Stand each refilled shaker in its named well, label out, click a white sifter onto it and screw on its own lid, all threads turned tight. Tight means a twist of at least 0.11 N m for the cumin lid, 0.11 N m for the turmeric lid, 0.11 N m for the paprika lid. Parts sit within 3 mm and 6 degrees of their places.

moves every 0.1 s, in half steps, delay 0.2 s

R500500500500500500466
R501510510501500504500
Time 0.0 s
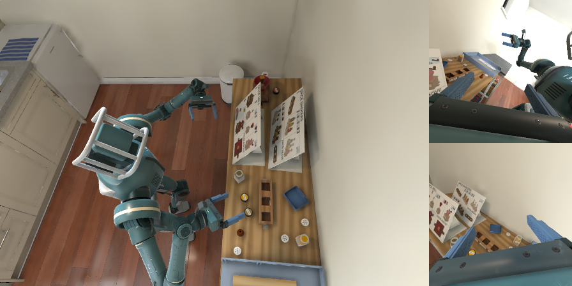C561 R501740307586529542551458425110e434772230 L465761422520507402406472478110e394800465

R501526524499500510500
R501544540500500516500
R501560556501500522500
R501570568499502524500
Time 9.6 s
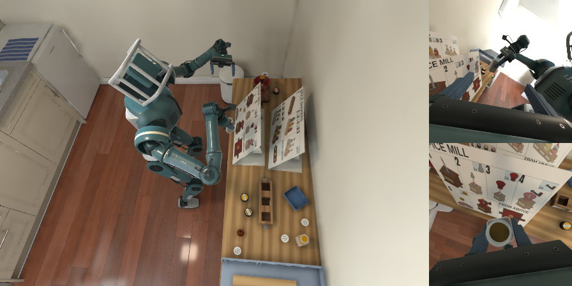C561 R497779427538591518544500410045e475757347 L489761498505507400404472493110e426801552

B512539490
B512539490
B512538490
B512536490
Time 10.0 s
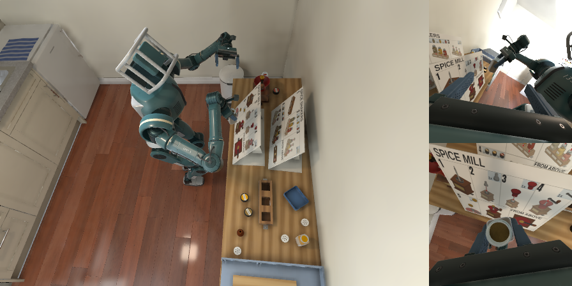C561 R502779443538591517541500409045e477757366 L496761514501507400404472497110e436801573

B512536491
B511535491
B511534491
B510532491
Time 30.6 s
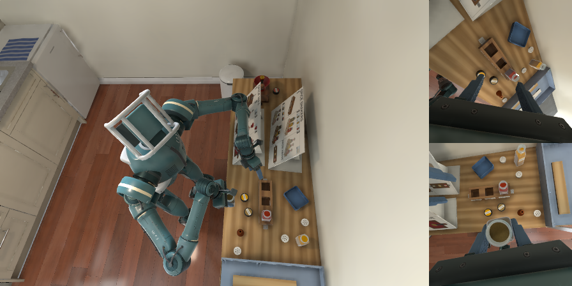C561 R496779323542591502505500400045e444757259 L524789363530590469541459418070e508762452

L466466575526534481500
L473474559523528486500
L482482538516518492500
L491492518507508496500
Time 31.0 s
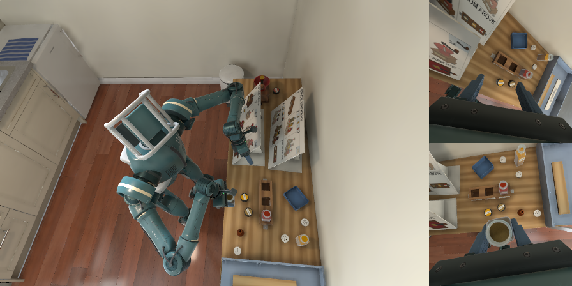C561 R496779324542591502505500400045e444757259 L518782378536590477515470406070e505756460

hold
hold
hold
B500500504
B500500515
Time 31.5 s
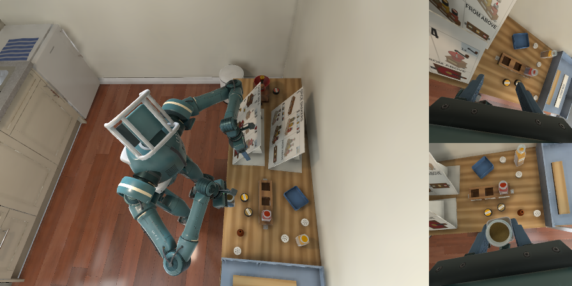C561 R496779323542591502505500400045e444757259 L516780381537590479509474404070e503754463

B500500529
B500499544
B500499555
B501499564
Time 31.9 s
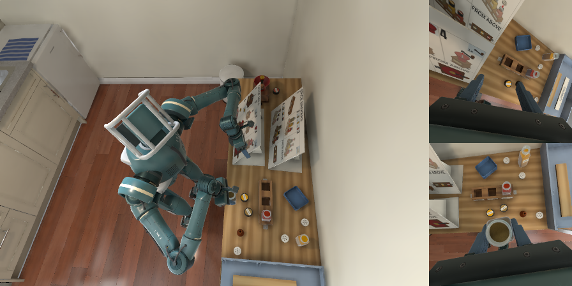C561 R499779329542591505511500401045e453757263 L516781388538591482515474404070e496754471

B501499569
B500499572
B500499572
B500499568
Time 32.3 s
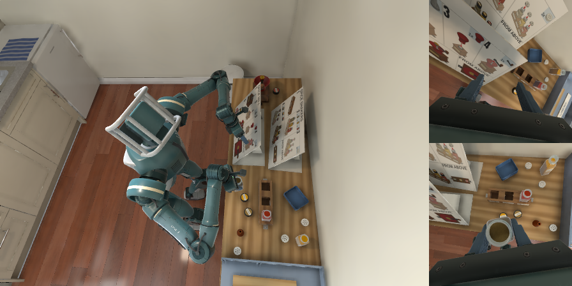C561 R507779348540591513530500405045e476757275 L512781409541590489533474409070e475754488

B501499562
L500500500 B501499552
B500499541
B500499527
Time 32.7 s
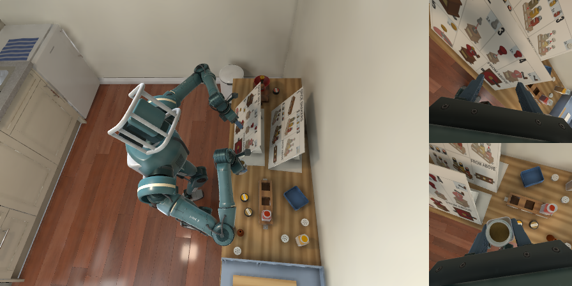C561 R511779369537591520549500413045e494757290 L504780430543590498551474418070e454754499

B500500513
hold
hold
hold
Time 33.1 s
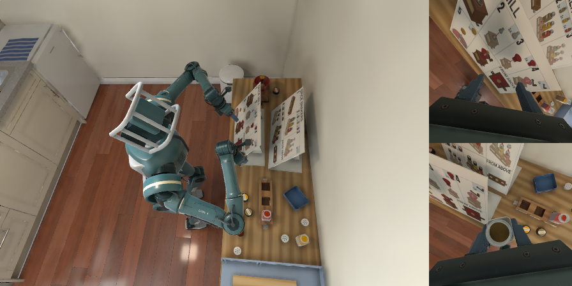C561 R511779377535591523555500416045e499757295 L500780437543590501556474421070e447754501

hold
hold
R507516493500508500500
R515536483500516500500
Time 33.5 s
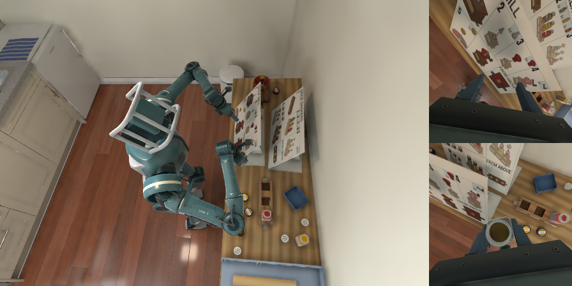C561 R511779376535591523555500416045e499757294 L500780436543590501556474421070e447754501

R526556475500524500500
R531568468500532500500
R535578466502536500500
R536582463502536500500
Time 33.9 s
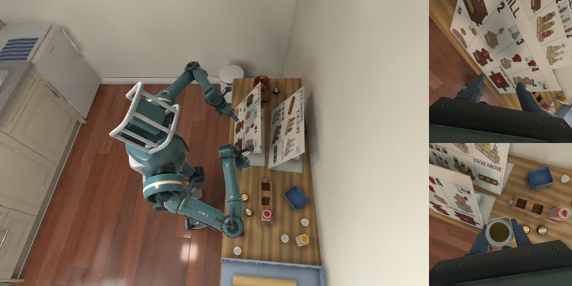C561 R516789372538591517542500409045e497761292 L500780436543590501556474421070e447754501

R536584461500538500500
R536582461500538498500
R533578468500534498500
R528570471500532500500
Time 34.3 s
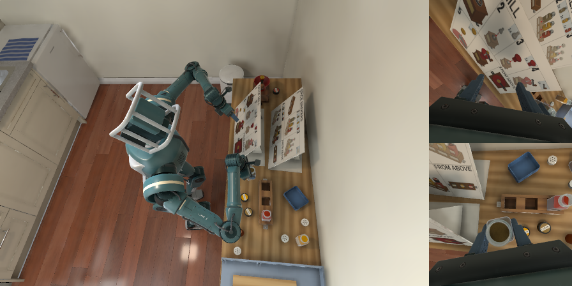C561 R525809363542591505511500401045e492772287 L500780436543590501556474421070e447754501

R517556481500526500500
R509540490500516500500
R501522496500508500500
hold
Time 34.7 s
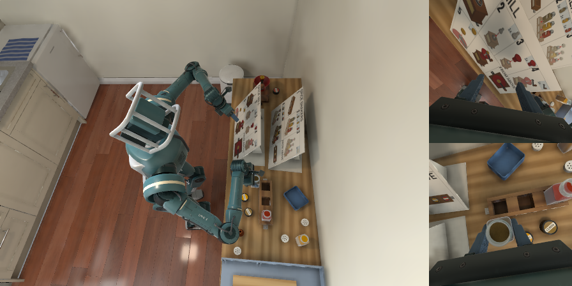C561 R529822359542591497492500400045e491777287 L500780436543590501556474421070e447754501

hold
hold
R522498500
R546498498
R562498498
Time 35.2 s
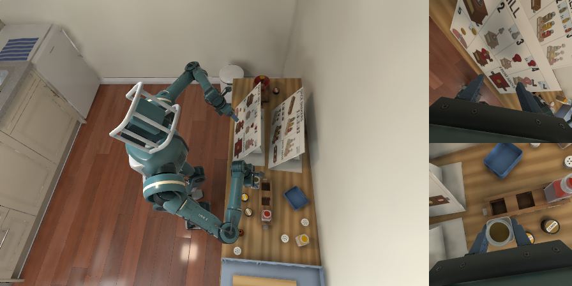C561 R530823359542591496491500400045e491778288 L500780436543590501556474421070e447754501

R564500495500498498500
R544512499
R520524501
R506526499
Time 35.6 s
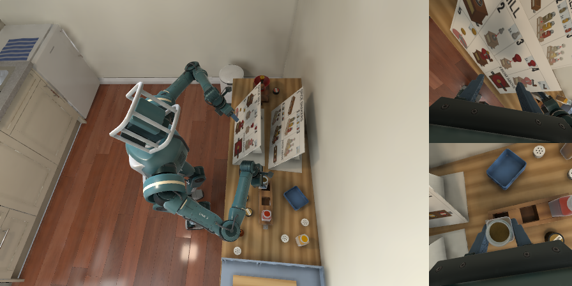C561 R543824358542591496492500400045e492777290 L500781436543590501556474421070e447754501

R500520500
R500520500e500502500
R498526500e498504500
R500526500e496508501
